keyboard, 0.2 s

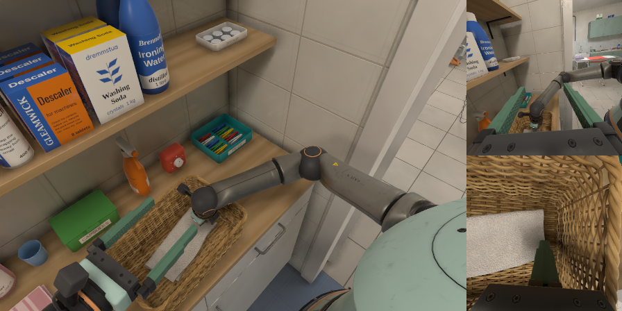R -88 807 485, -6 94 34, 69 -21 69, 0. L -107 411 246, 54 7 84, 84 4 -55, 80. Camera 1725, 0 73 68, 100 1 0

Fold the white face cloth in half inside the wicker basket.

R> a13 r20 s6 k1 e1 j4
